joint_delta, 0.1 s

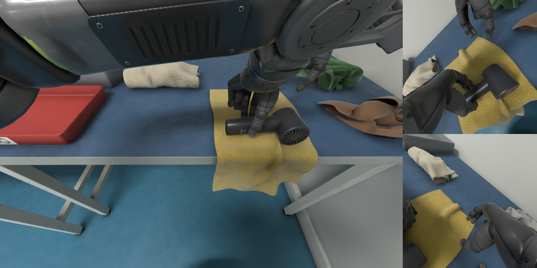R joints 134 49 -77 82 -82 77 -161, 677 -231 847, -9 19 -98, 93 36 -2, 48, tips 15 15 125, 24 78 125, 6 78 125, -10 40 66, -21 39 60. L joints 145 1 -88 85 89 -90 82, 556 -108 811, -17 0 -99, -98 3 17, 27, tips 15 -25 125, 24 -68 126, 7 -66 125, -10 -42 56, -22 -42 51. Torso joints 19. Base. Head 0 20. Camera 334 -2 1031, 66 0 -75, 0 -100 0

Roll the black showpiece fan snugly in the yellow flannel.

R500500500500500500500501t500500500i500499500m500501500r499500500l500500500 L500500500500500500500502t500501500i500499500m500499500r500500500l500500500 B500500500
